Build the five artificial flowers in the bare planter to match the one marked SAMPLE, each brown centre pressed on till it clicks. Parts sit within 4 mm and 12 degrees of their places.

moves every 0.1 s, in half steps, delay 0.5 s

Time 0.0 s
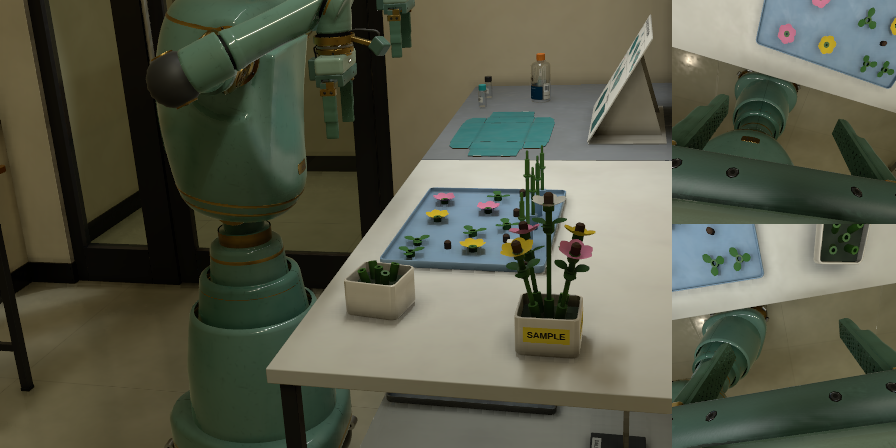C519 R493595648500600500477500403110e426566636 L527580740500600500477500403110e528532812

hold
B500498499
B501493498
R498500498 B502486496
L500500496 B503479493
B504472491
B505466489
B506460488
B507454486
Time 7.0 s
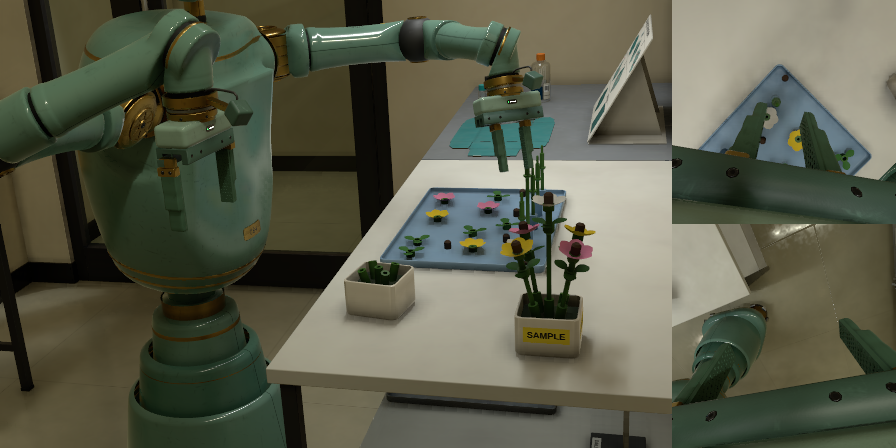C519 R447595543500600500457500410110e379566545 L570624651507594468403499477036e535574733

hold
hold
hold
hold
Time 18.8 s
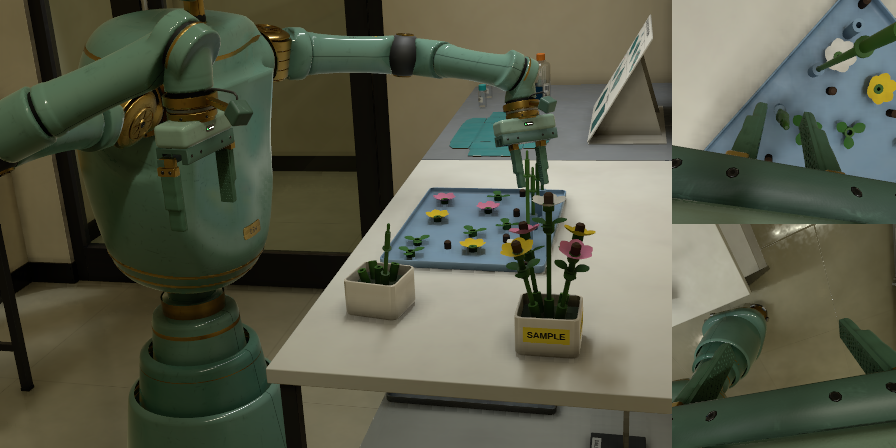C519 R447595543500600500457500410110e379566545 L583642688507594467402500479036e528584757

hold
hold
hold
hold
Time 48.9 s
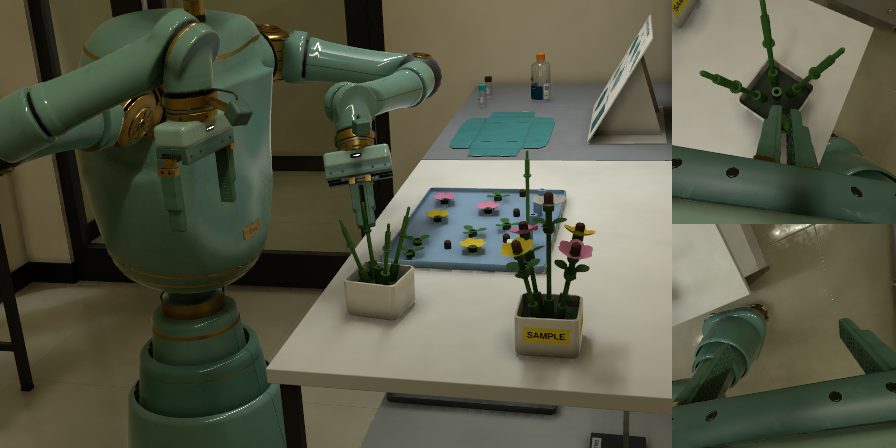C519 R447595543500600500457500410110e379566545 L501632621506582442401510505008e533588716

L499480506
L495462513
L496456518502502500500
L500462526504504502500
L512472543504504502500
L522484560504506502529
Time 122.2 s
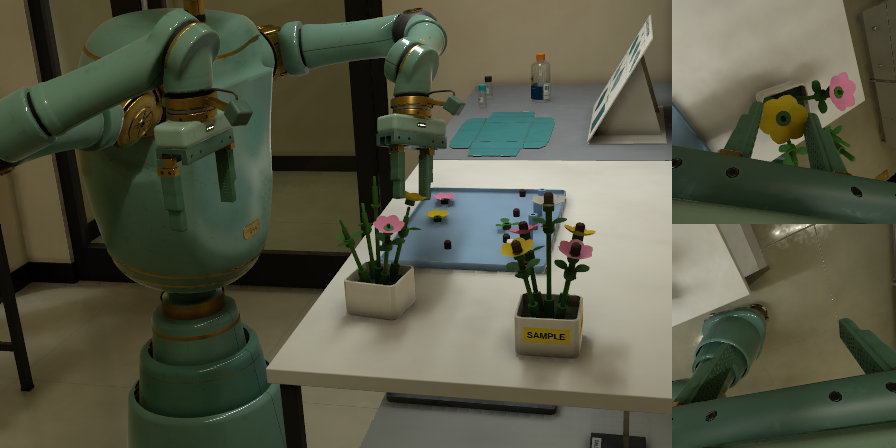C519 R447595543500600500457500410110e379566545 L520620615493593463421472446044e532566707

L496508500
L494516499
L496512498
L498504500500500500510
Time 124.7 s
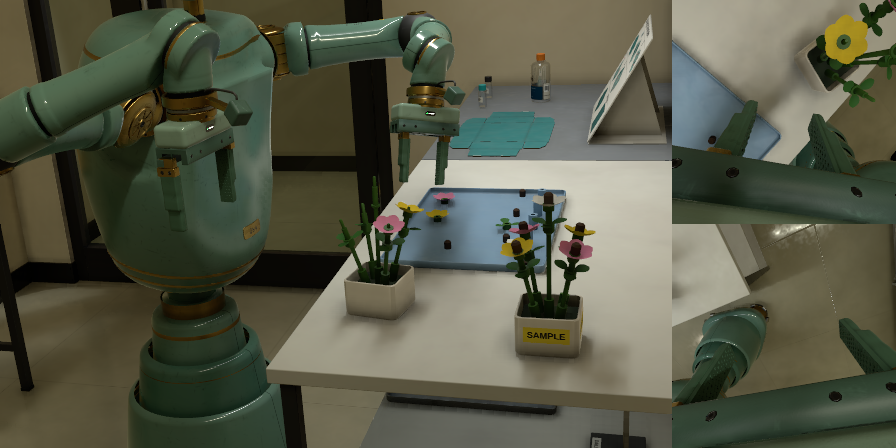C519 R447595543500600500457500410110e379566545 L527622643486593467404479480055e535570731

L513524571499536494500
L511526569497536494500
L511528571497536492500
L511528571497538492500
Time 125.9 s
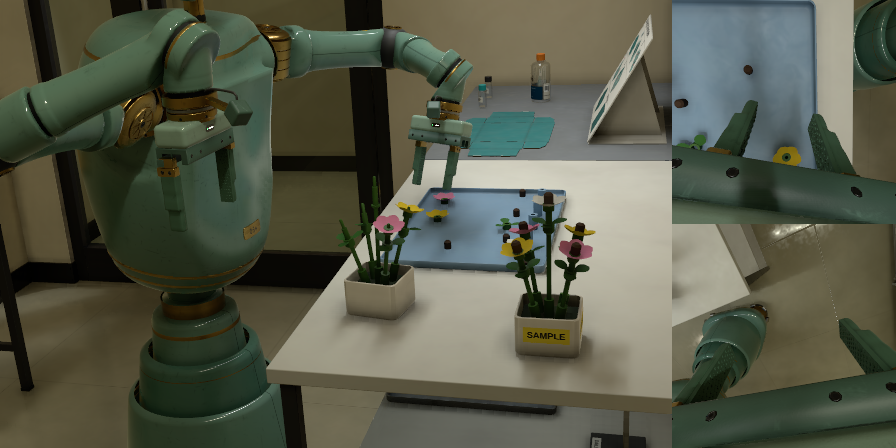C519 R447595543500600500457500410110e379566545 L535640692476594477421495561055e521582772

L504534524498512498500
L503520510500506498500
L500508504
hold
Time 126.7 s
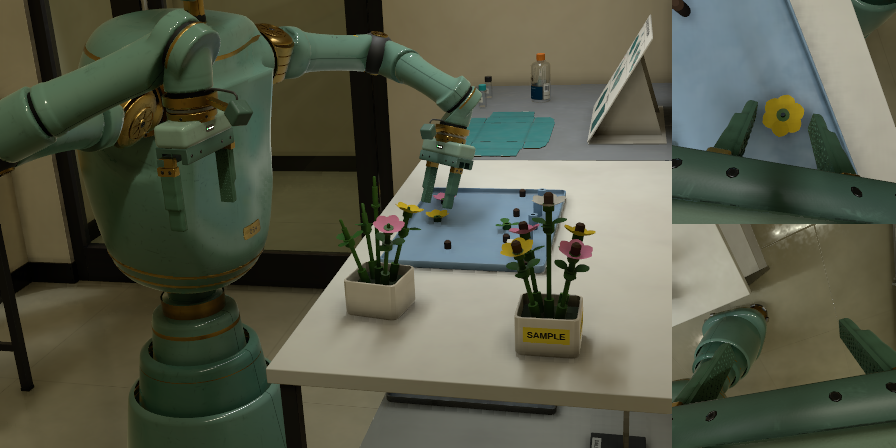C519 R447595543500600500457500410110e379566545 L538655710472594480442500581055e514585780

L500516502
L498524502
L498528500
L500520500
L500508500
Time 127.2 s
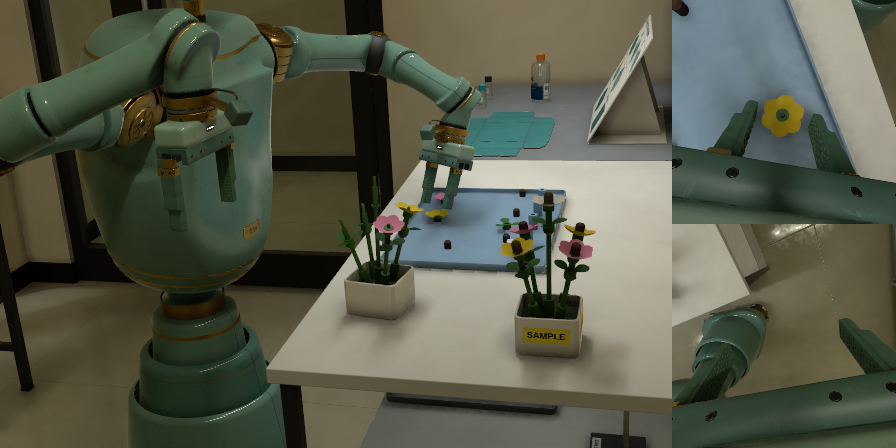C519 R447595543500600500457500410110e379566545 L538655711472594480442500581055e514585780

hold
hold
L500500502500500500460
L500500502500500500460
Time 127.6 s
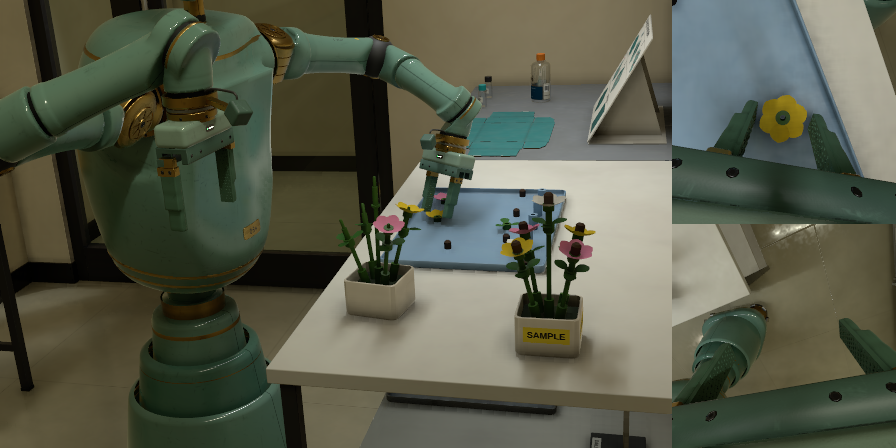C519 R447595543500600500457500410110e379566545 L537661711472594480442500581055e514587779

L500500500500500500460
L498498500500500500490
L498498500500500500490
L500500500500500500490
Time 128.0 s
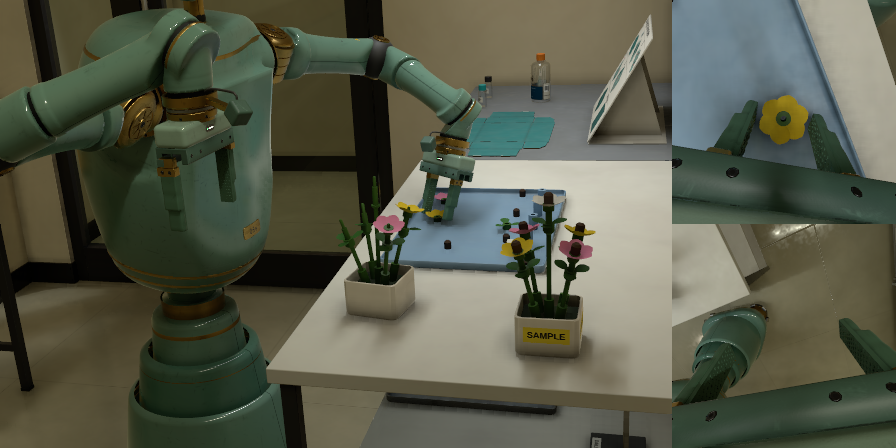C519 R447595543500600500457500410110e379566545 L537661711472594480442500581044e514588779

hold
hold
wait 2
L500488500
L498474498
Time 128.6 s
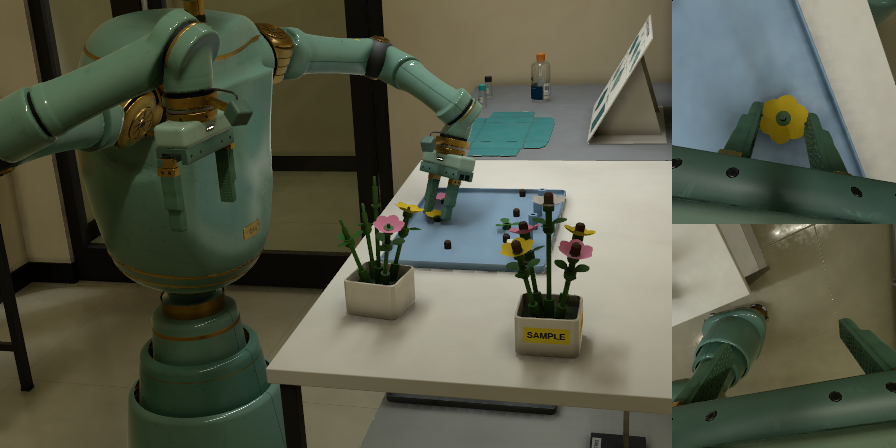C519 R447595543500600500457500410110e379566545 L537661711472594480442500581044e514588779

L493462491500498498500
L486458477
L478452460500496498500e511484491
L468448443500492496500e517484484
L461444427499490494500
L456444420497490494500
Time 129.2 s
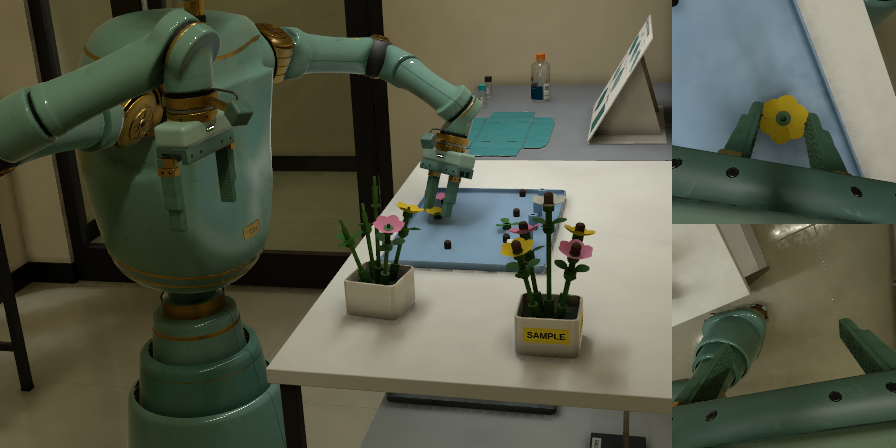C519 R447595543500600500457500410110e379566545 L538658711472594480442500581044e514587779

L456446416497490494500
L456448414499490494500
L455450412499488494500
L453454410499486494500
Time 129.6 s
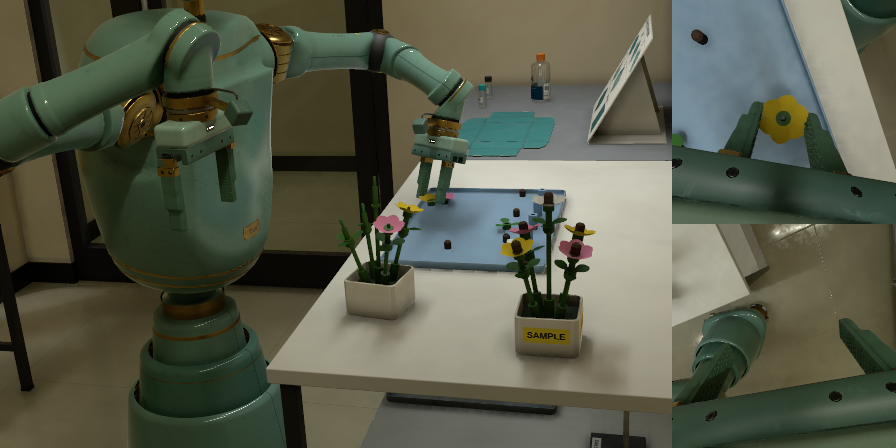C519 R447595544500600500457500410110e379566545 L532647700476595479438502578044e517583776

L454456412497486492500
L454456412497488492500
L455456410499486492500
L455460410501486492500
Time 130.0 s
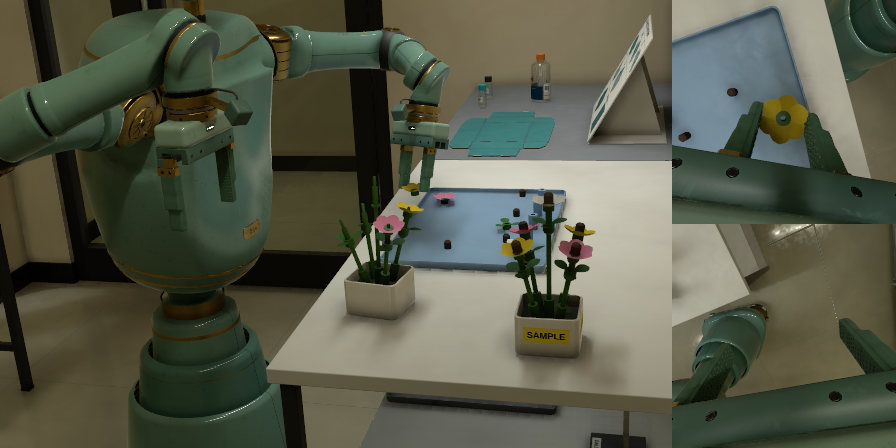C519 R447595544500600500457500410110e379566545 L524637685482596477433505574044e523582768

L453462408499486492500
L453462408499486492500
L455464408499486492500
L455466406499488492500
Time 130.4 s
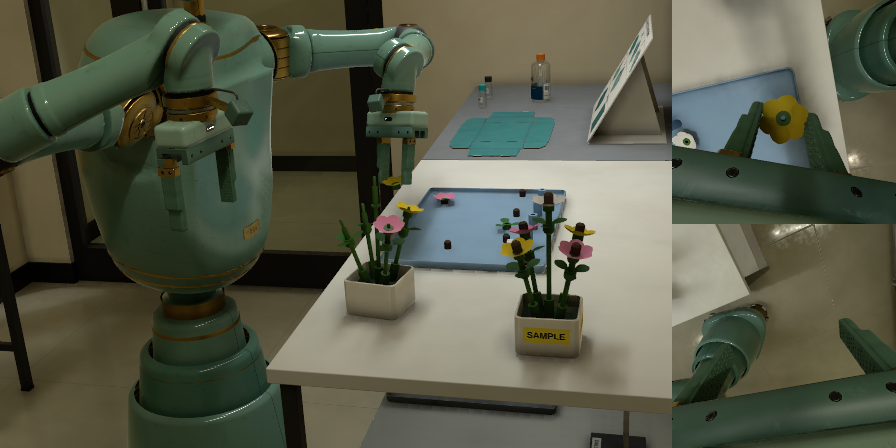C519 R447595544500600500457500410110e379566545 L515627665490596475426510567044e532578750

L455470404499488492500
L455474404501488492500
L457480406499490494500
L459486405499490494500
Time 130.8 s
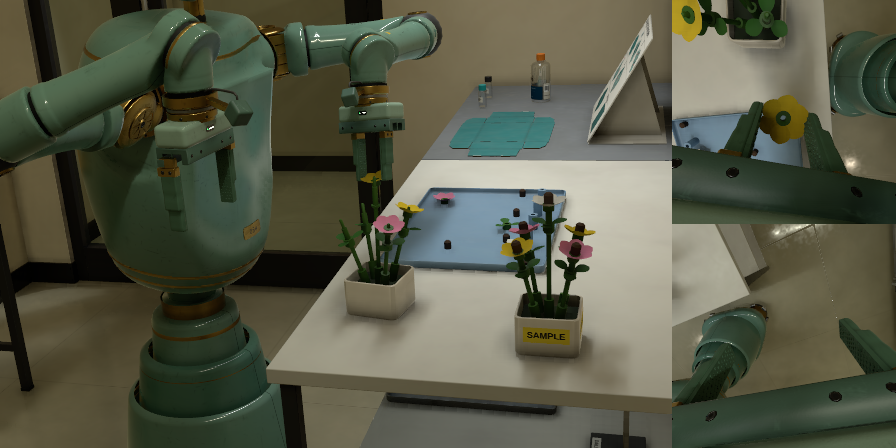C519 R447595543500600500457500410110e379566545 L505619646499597476421514559044e535568725

L468500417500492496500
L475514432500494496500
L490526457498496498500
L502530480498498498500
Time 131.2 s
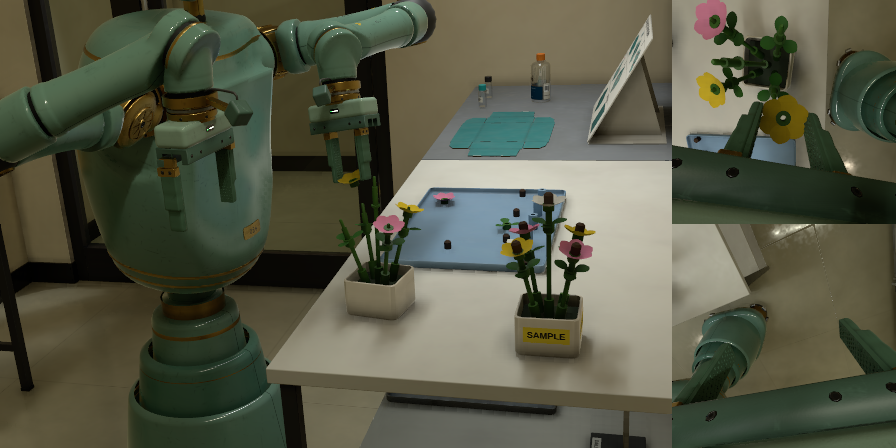C519 R447595543500600500457500410110e379566545 L496613625507597477416518552044e528558700

L506522495
L504510500
hold
hold
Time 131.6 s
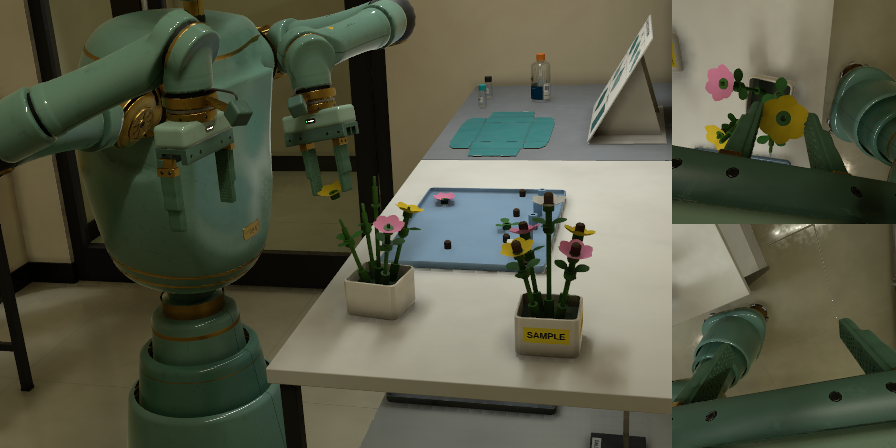C519 R447595543500600500457500410110e379566545 L488614606512597479414521547044e517556680

hold
hold
L500500502
hold
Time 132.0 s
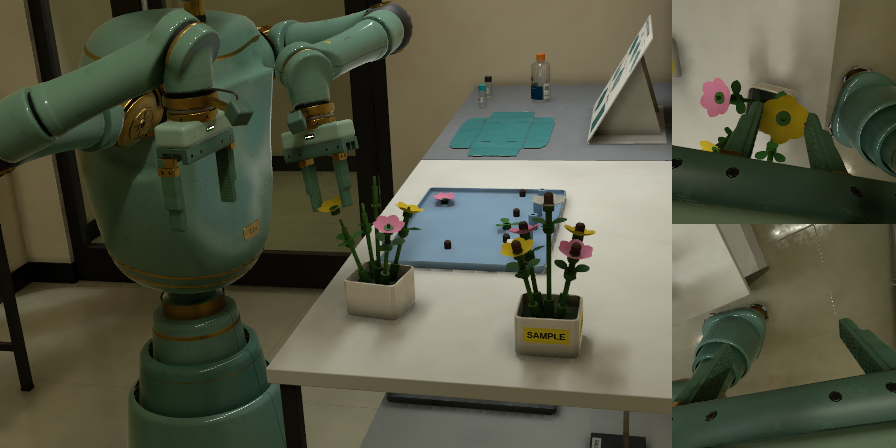C519 R447595543500600500457500410110e379566545 L489617605513597478414522546044e517558680

L500500502
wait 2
L504506500502498500500
L508512499502498502500
L506514499
L504510502
L502508502
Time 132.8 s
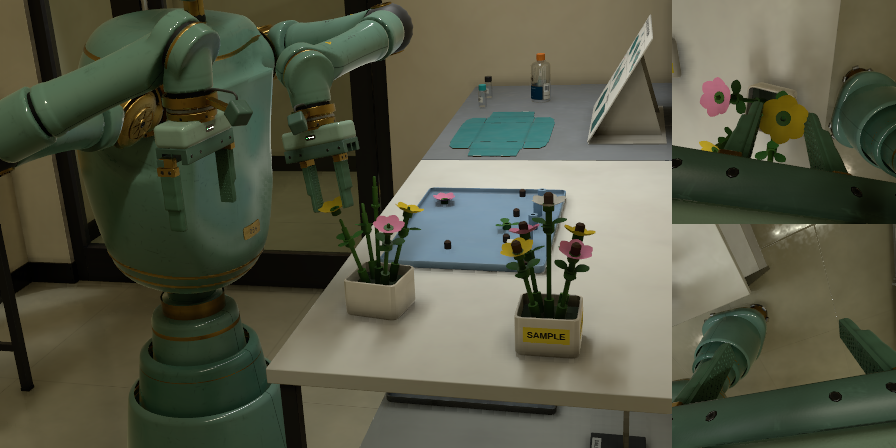C519 R447595543500600500457500410110e379566545 L489618605513597478414522546044e517559680

L502508502
hold
hold
hold
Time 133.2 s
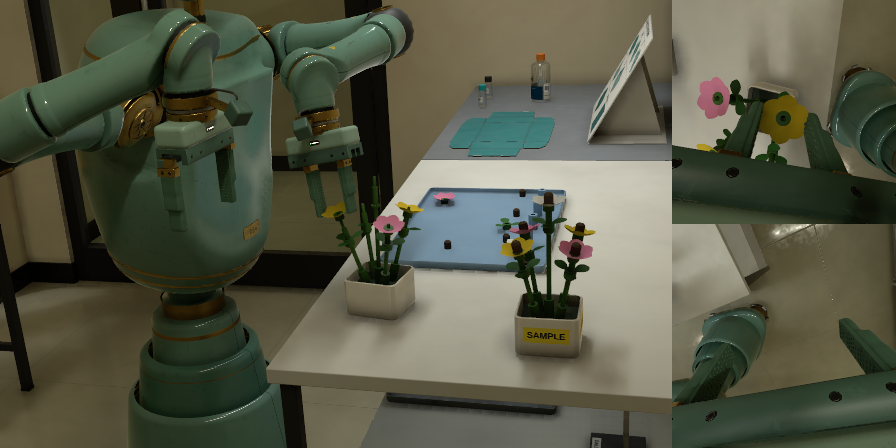C519 R447595543500600500457500410110e379566545 L490620605512597479413521545044e517560680

L500508502
L504516504
L504514504
L502506502500500500510
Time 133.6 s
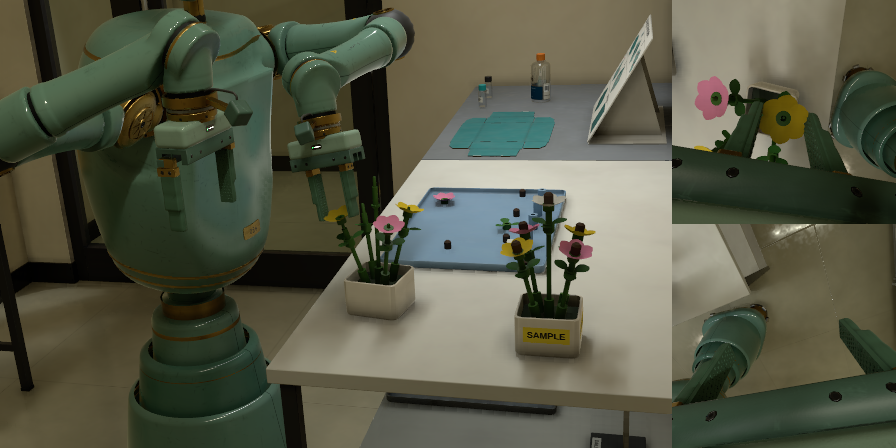C519 R447595543500600500457500410110e379566545 L491622605512597479413521545044e518561680

L500500500500500500507
hold
hold
hold
hold
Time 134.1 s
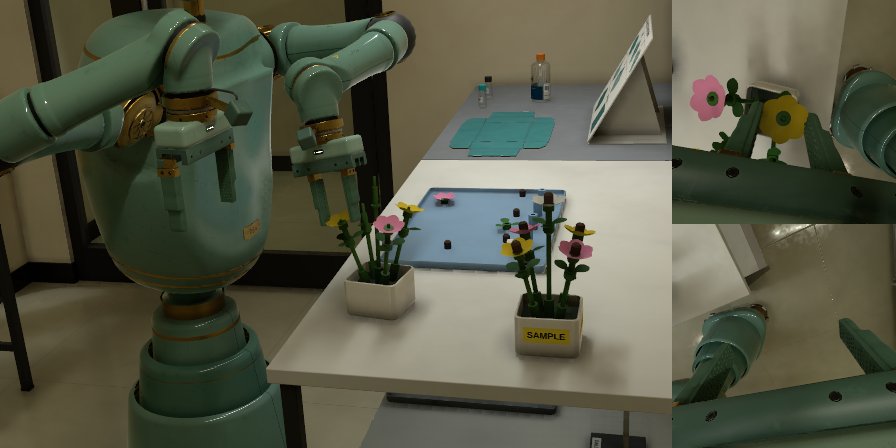C519 R447595543500600500457500410110e379566545 L491624605512597479413521545044e518563680

L496488500
L492474501
L491462509500504500500
L496460522500508500500
L509466547500512502500
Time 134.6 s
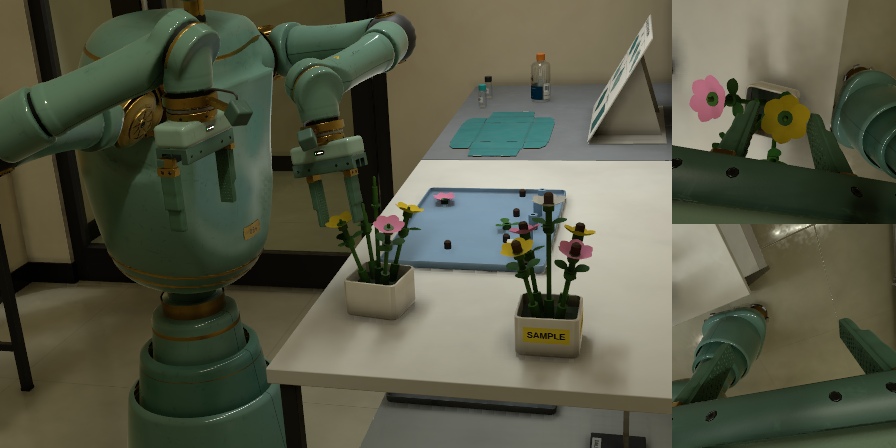C519 R447595543500600500457500410110e379566545 L491624605512597479413521545051e518563680

L521476572498516504504
L531488590498520504500
L537498599501524506500e552528602
L538508601501526506500e547538610
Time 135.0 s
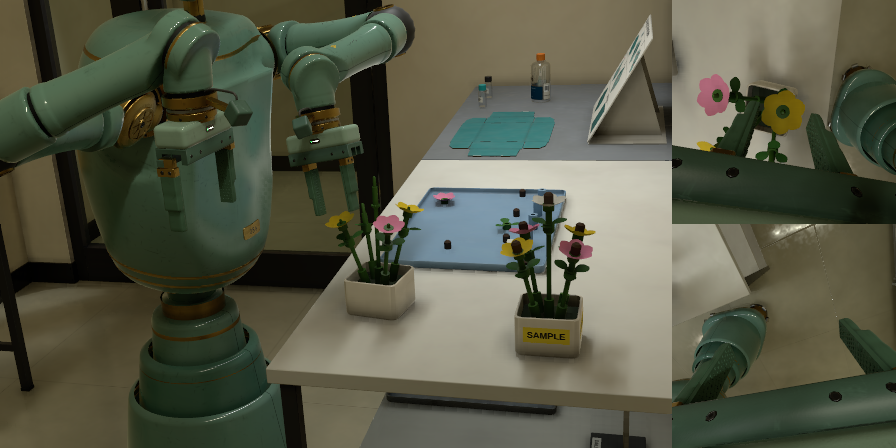C519 R447595543500600500457500410110e379566545 L490618606512597479414521547051e518560681

L540514601501528506500
L540516601501530506500
L540518603503530506500
L540522601503532508500
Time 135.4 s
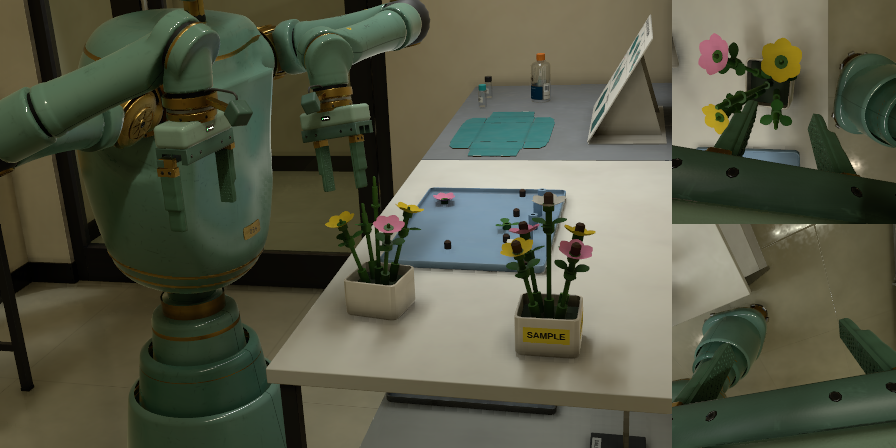C519 R447595543500600500457500410110e379566545 L495614622507597476420520557055e526558694

L540526601503534508500
L542526601503532508500
L542526601503532506500
L542528603505534506500
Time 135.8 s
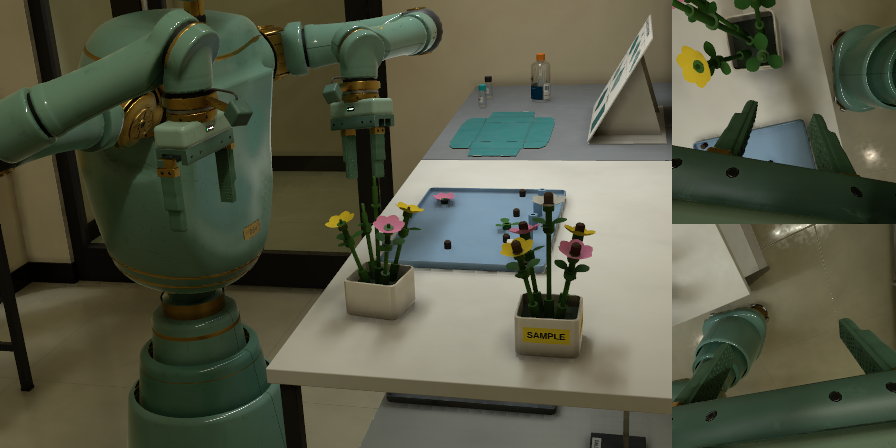C519 R447595543500600500457500410110e379566545 L503617643497597475433517573055e534566719

L540530601505536506500
L542532601505534508500
L544532600505534508500
L544534600507534505500
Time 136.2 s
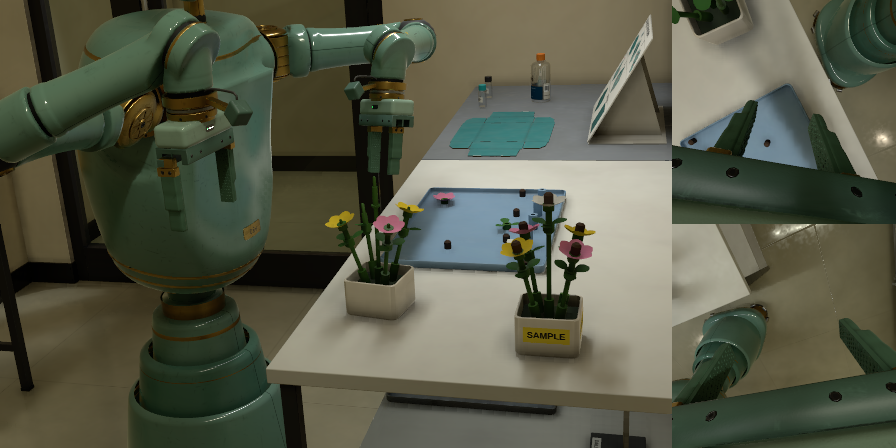C519 R447595543500600500457500410110e379566545 L512622664486597478451513586055e534575744

L542536601506532503500
L541536599506530503500
L544538600507530505500
L543540598507530505500
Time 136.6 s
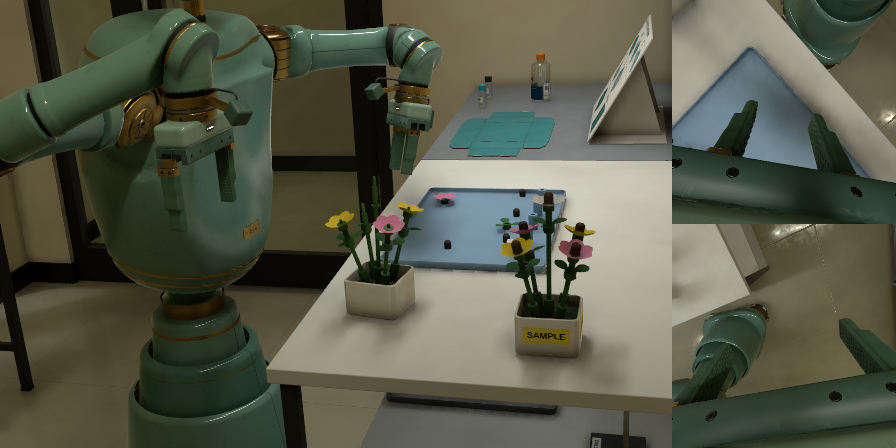C519 R447595543500600500457500410110e379566545 L522629688476596486477509597055e524580767

L543542596506528503500
L541542593504526502500
L541544591504524502500
L536544579504520502500
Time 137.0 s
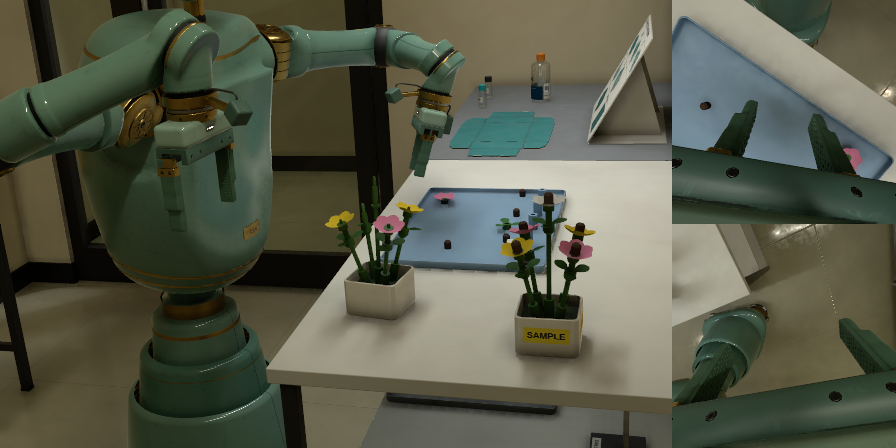C519 R447595544500600500457500410110e379566545 L529635706471595494497505600055e519581775

L528542564504514502500
L520538542504510500500
L512532525504508498500
L505520512
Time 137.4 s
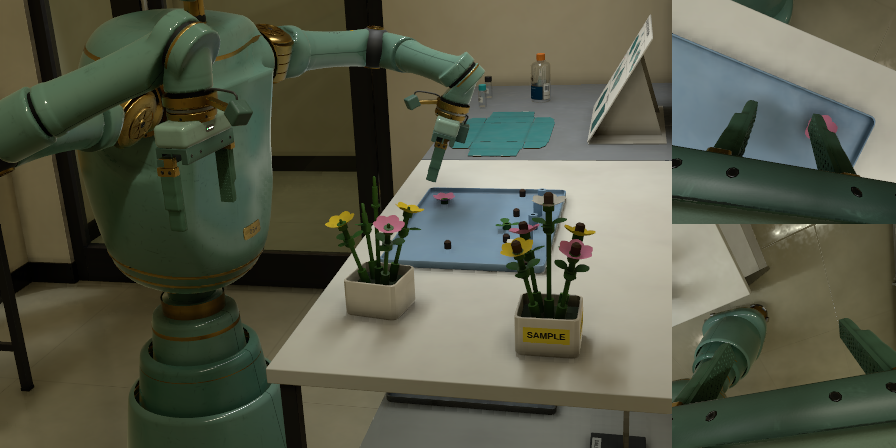C519 R447595543500600500457500410110e379566545 L538644726467594503517503599055e514582781

hold
L500500502500500500500
L500500500
hold
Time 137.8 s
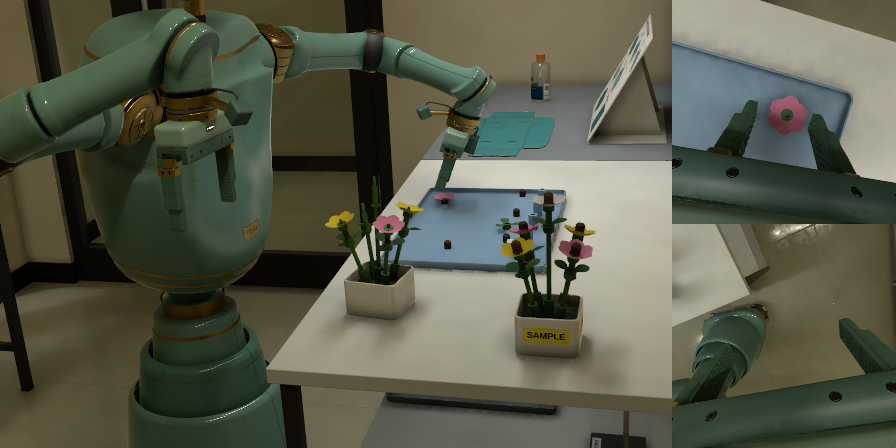C519 R447595544500600500457500410110e379566545 L544653738467594509527500596055e512585782

hold
L500508502
L498516502500502500500
L498524502
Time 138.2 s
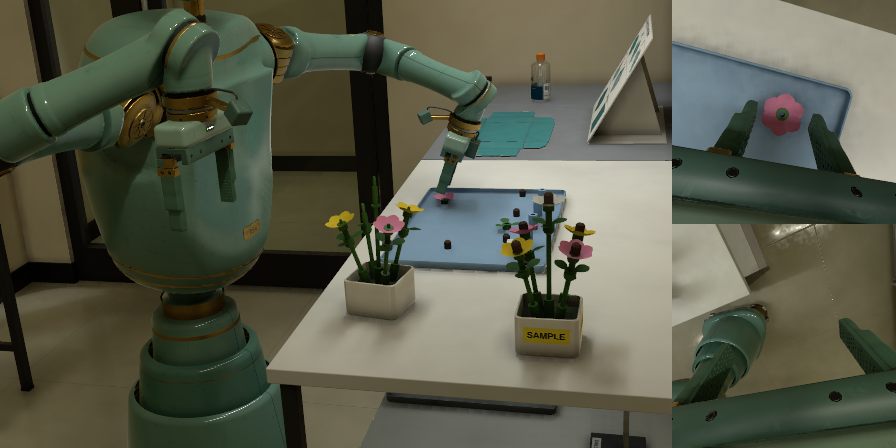C519 R447595544500600500457500410110e379566545 L544655739467594509528500596055e512585782

L500526500
L500520500
L500508500
hold
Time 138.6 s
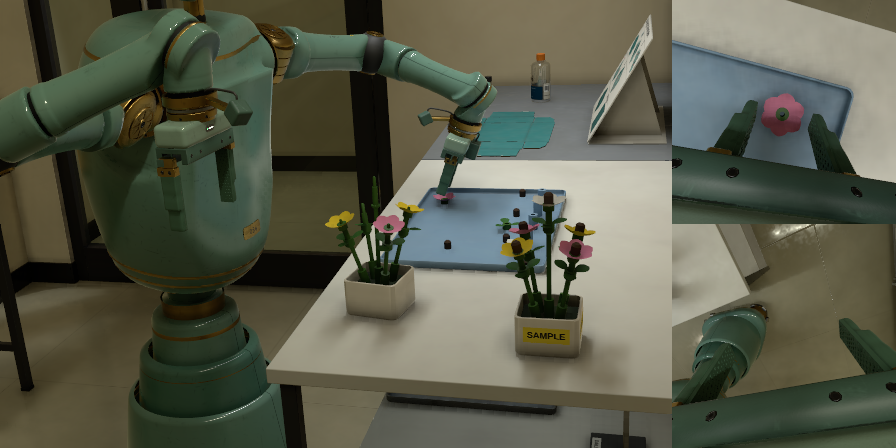C519 R447595544500600500457500410110e379566545 L544656739467594510528500596055e512586782

hold
L498500500500500500460
L498500500500500500460
L500500500500500500490
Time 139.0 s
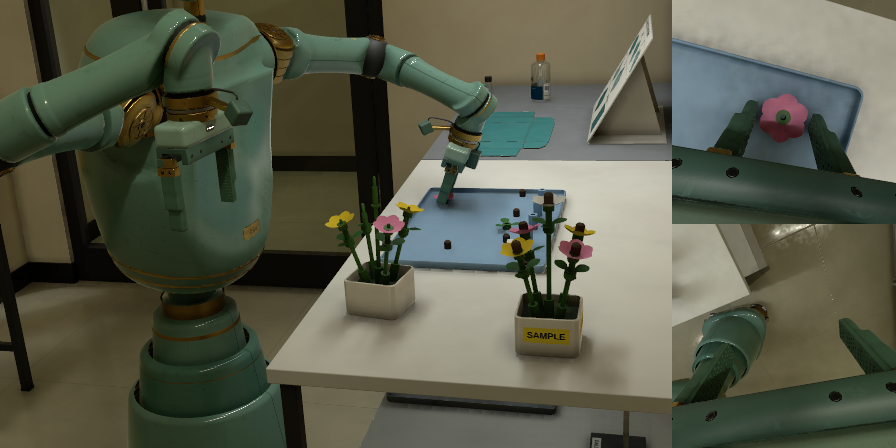C519 R447595543500600500457500410110e379566545 L544660739467594510529500596055e512587781

L500500500500500500490
L500500500500500500490
hold
hold
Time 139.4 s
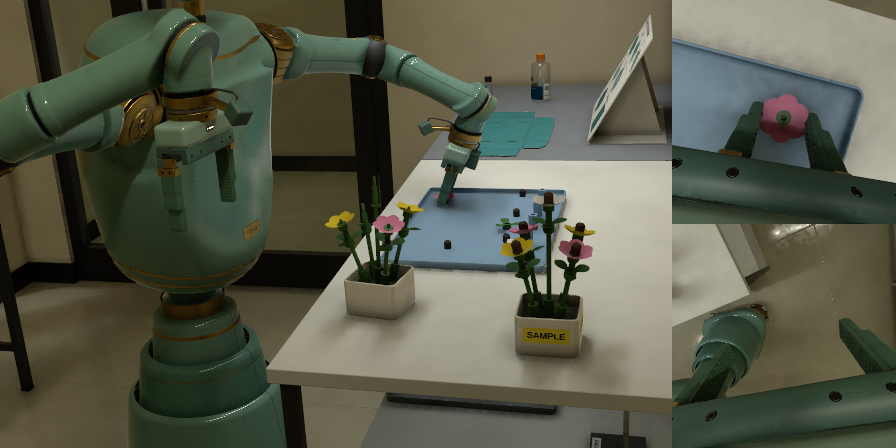C519 R447595543500600500457500410110e379566545 L544661739467594510529500596044e512587781

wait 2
L500488500
L498476500
L493464491
L488458477498498500500
L482452458496496500500
L474450440496494500500
L465450425496494500500
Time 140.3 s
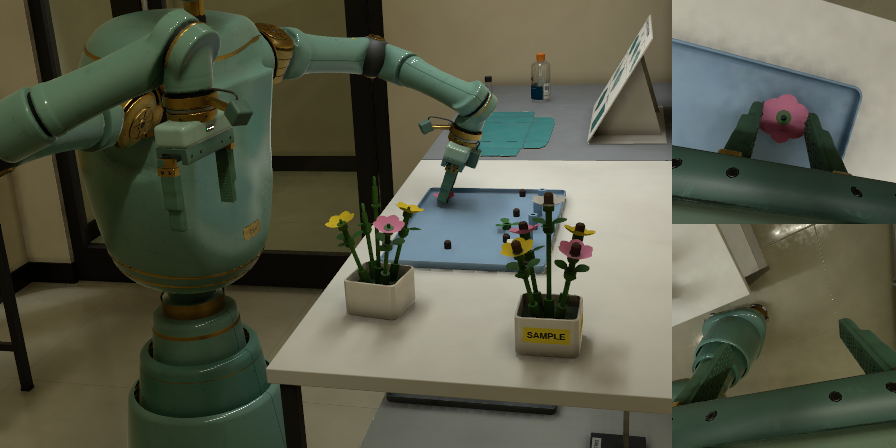C519 R447595543500600500457500410110e379566545 L544658739467594510529500596044e512586782

L462450415494494501500
L461452409492492501500e526490473
L459454407490490501500e527488469
L457456408490490501500
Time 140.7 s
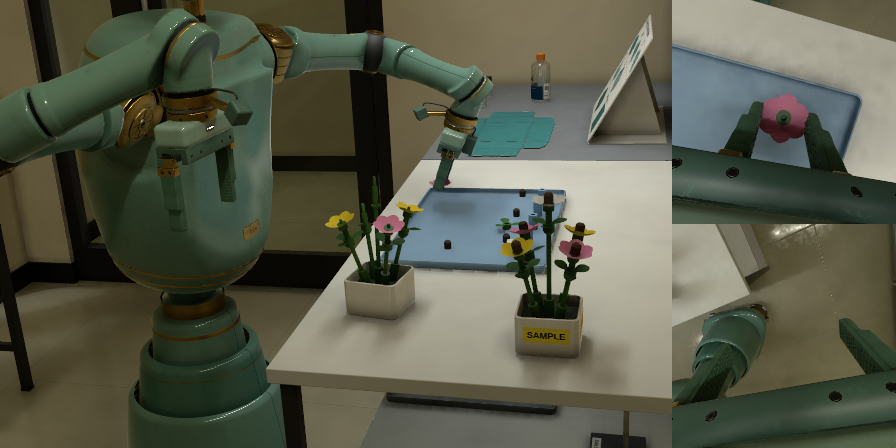C519 R447595544500600500457500410110e379566545 L541650733467594507527502596044e512584782

L459458407490490501500
L459460405490490501500
L459460403490490501500
L459462405490490499500
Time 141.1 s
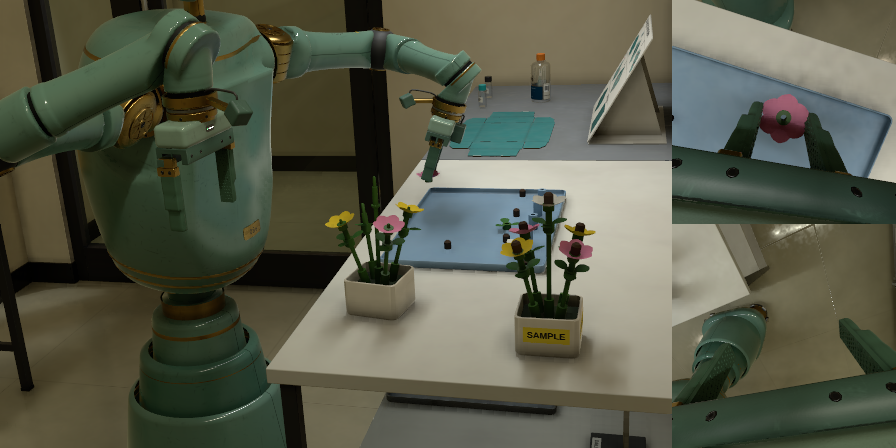C519 R447595544500600500457500410110e379566545 L534640714468595502522506597044e517583778

L459464403490490499500
L461466403490490499500
L459466401490490499500
L459468401490490499500
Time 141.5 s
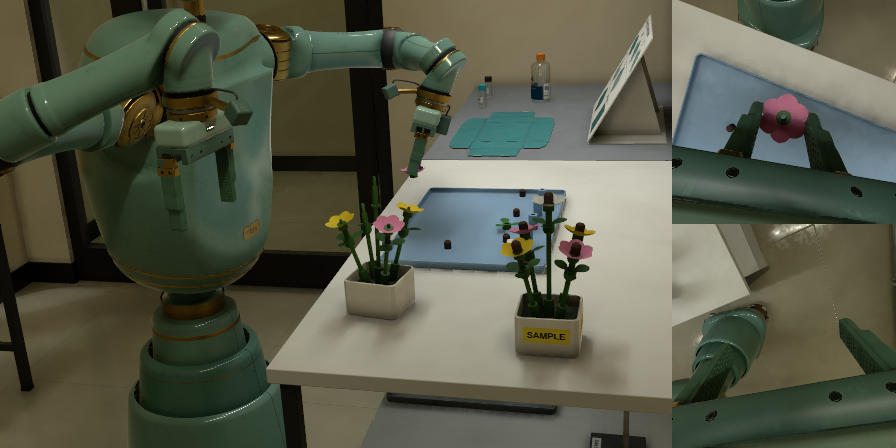C519 R447595543500600500457500410110e379566545 L525631694468595493514512598044e523582769

L459468401490490499500
L461472401492492497500
L463474401492492497500
L463478401492492497500
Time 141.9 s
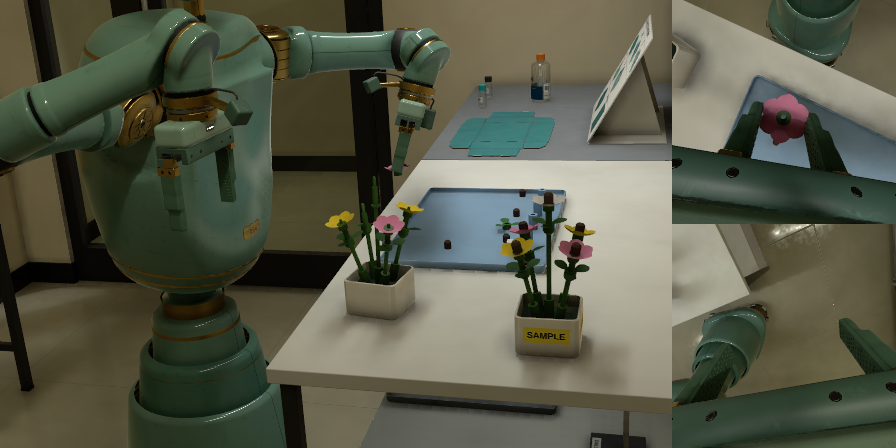C519 R447595543500600500457500410110e379566545 L516624674470594485507518598044e530581755

L463482403492492499500
L468490413492492499500
L475500426494494499500
L485510447496496498500
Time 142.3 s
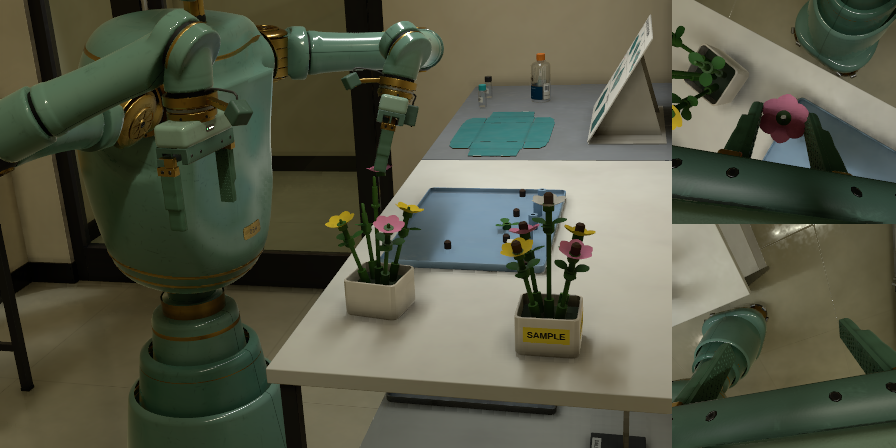C519 R447595543500600500457500410110e379566545 L507617650473594477501524597044e535578732

L493516465
L498512482
L501506494498500498500
hold
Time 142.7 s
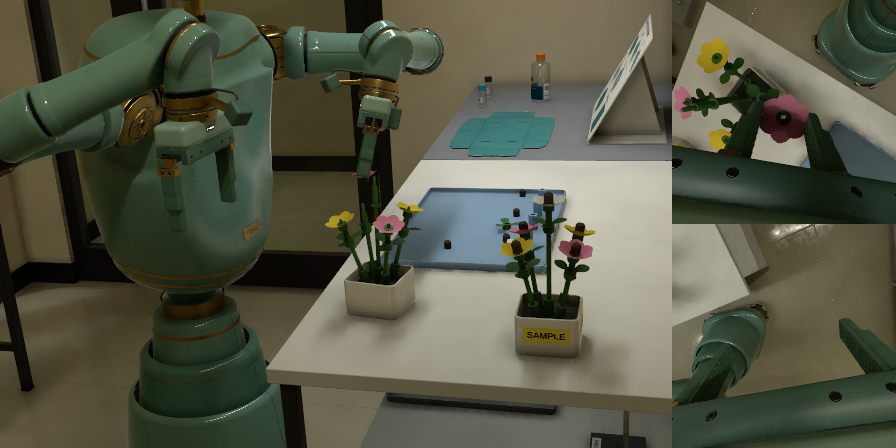C519 R447595543500600500457500410110e379566545 L500614633475593472496528596044e534576718

hold
hold
L502510498498500500500
L502518496496500500500
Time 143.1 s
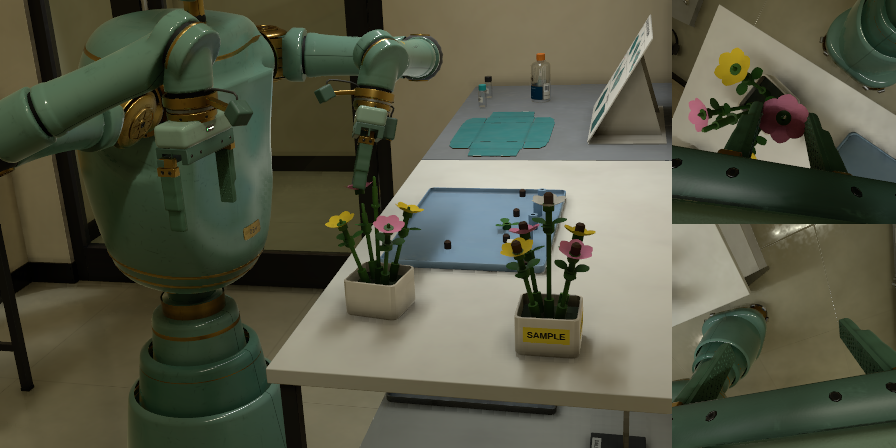C519 R447595543500600500457500410110e379566545 L499617626476593471495529596044e533578710

L502518496
L502512496
L500508498
L500508498
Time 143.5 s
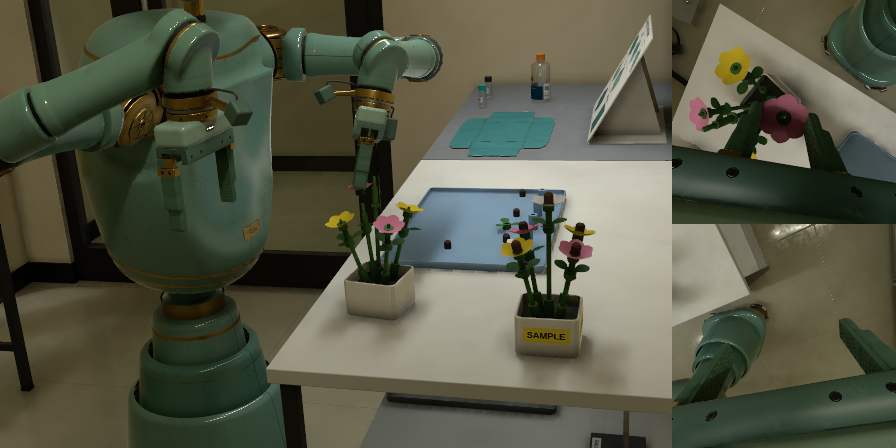C519 R447595543500600500457500410110e379566545 L499617626476592470496529595044e533578711

hold
hold
hold
L500508498
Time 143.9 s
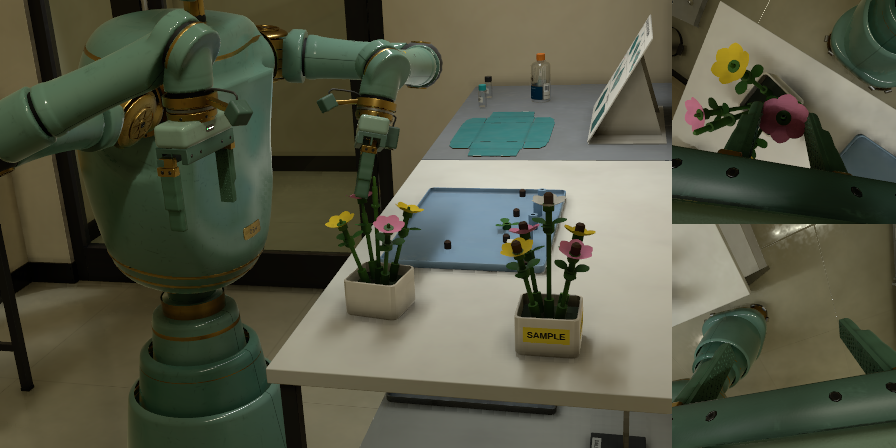C519 R447595543500600500457500410110e379566545 L499621625476592469495531595044e533581711

L502516496
L502514496
L500506498500500500510
L498500500500500500507
hold
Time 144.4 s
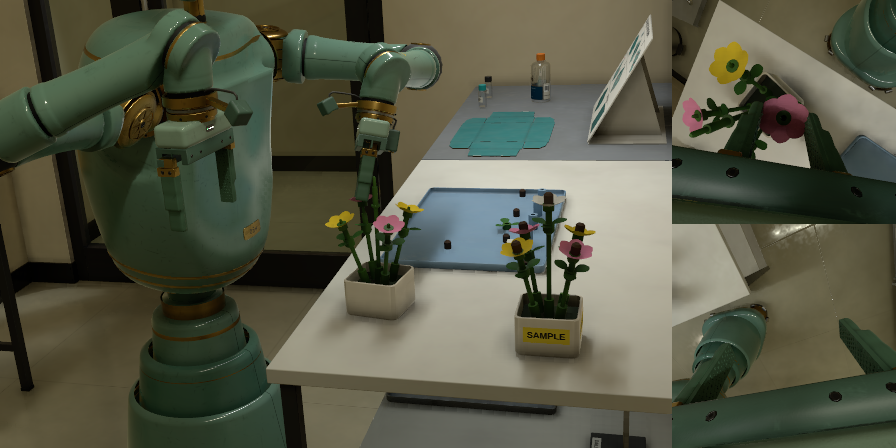C519 R447595543500600500457500410110e379566545 L500622625476592469495531595044e533582710

hold
hold
hold
hold
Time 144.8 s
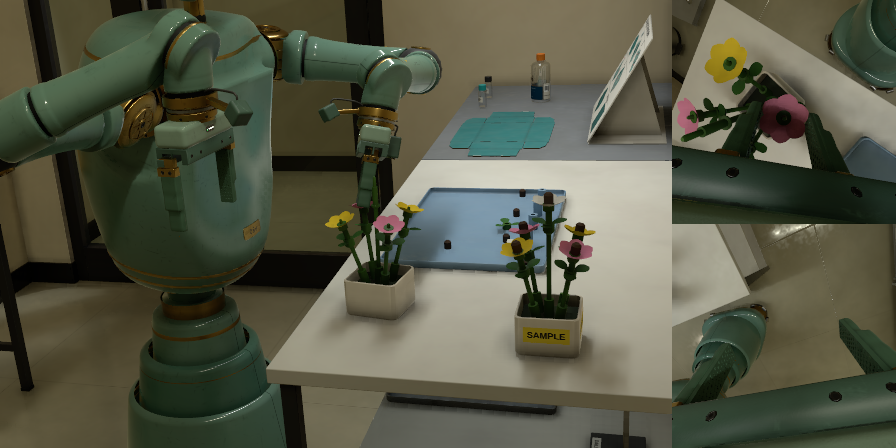C519 R447595543500600500457500410110e379566545 L500624624476592469495531595054e532584710

L498488504
L499476510
L504470520500496502500
L513474531502492504500
L529488548507488505500
L544504558509482507479
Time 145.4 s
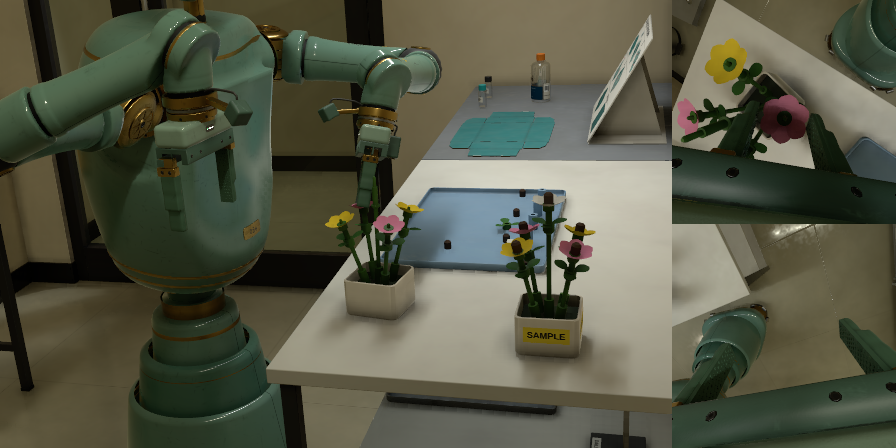C519 R447595543500600500457500410110e379566545 L500624624476592469495531595051e532584710

L553520567509476511500
L557532571509474513500
L559540569509472513500
L556542563509470513500
